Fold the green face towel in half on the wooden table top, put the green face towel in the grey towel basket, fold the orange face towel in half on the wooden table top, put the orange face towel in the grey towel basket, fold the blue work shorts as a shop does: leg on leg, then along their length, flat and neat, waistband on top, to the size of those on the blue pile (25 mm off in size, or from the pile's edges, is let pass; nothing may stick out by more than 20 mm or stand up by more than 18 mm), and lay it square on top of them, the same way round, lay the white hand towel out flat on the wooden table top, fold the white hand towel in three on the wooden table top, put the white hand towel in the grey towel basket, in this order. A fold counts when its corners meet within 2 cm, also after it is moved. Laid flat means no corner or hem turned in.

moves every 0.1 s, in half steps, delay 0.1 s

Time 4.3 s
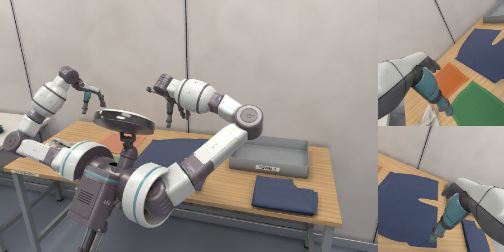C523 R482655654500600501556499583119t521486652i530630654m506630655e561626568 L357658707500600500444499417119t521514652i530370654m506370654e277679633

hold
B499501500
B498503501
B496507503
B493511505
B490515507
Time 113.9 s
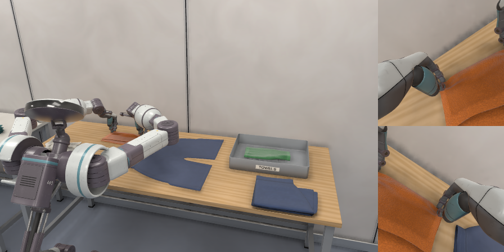C523 R412733781500600500530500595000t522551651i530571654m506569653e469677658 L355734799500600500470500405000t523449652i530429654m506432653e254672704

R502504504
L502502501
hold
R500502500
hold
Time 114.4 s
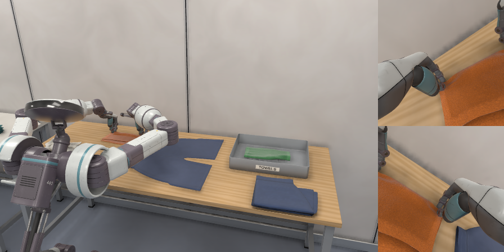C523 R412734781500600500530500595000t522551651i530571654m506569653e468677659 L355735800500600500470500405000t523449652i530429654m506432653e255673705

hold
R498494496 L498494496498500499500
R497488490 L496488492
R495480484 L495480489
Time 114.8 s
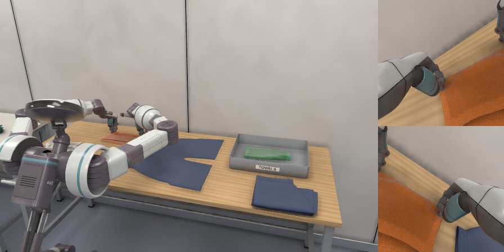C523 R412734781500600500530500595000t522551651i530571654m506569653e469677659 L355735799500600500470500405000t523449652i530429654m506432653e254673705

R493474480 L493476485
R494472478 L493472482
R493472480 L494472481
R493474480 L494472481
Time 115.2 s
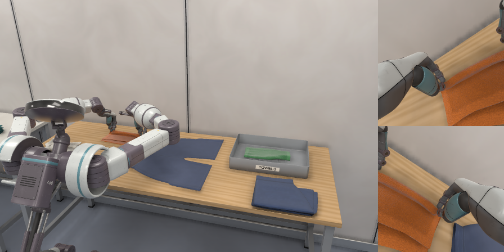C523 R411729777500600500530500595000t522551651i530571654m506569653e471675657 L354730796500600500470500405000t523449652i530429654m506432653e252671704

R492474477e509480491 L495474479e486490492
R493474475e510478490 L493474480e485494494
R492472477 L494472478
R492474477 L493474480
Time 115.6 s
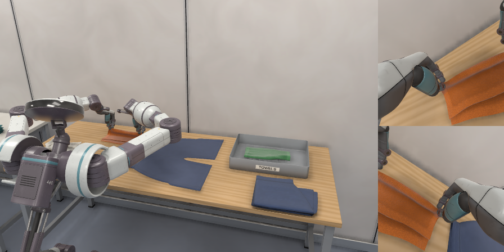C523 R409723773500600500530500595000t522551651i530571654m506569653e473671655 L353725792500600500470500405000t523449652i530429654m506432653e248668702

R492474477 L495472479
R494474478 L494474478
R494474478 L494476478
R494472478 L493474480
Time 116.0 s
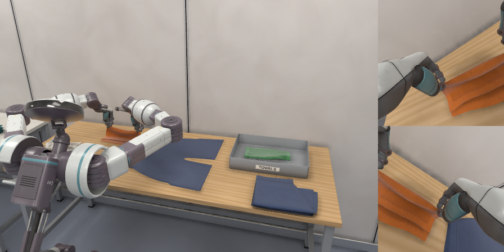C523 R408718768500600500530500595000t522551651i530571654m506569653e475669653 L351719788500600500470500405000t523449652i530429654m506432653e245665700

R492474477 L493474480
R492474477 L494474478e488494493
R492474477 L494474478
R493476480 L494476481
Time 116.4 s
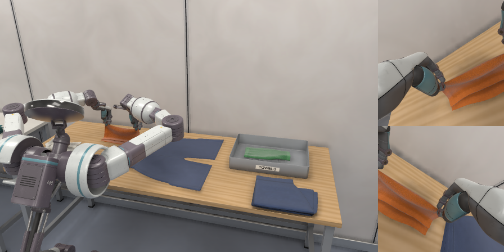C523 R406713763500600500530500595000t522551651i530571654m506569653e476667651 L350714783500600500470500405000t523449652i530429654m506432653e242663699

R494480481e505484494 L495480484
R496486485e505486494 L497484488
R499490492e504492495 L497490490
R498496496e501498498
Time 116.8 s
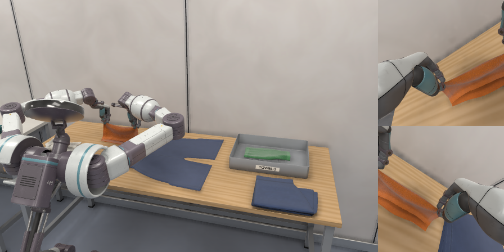C523 R405708759500600500530500595000t522551651i530571654m506569653e478664650 L349710780500600500470500405000t523449652i530429654m506432653e240662697

R498498499e500500500 L500500500
Re500500500
hold
hold
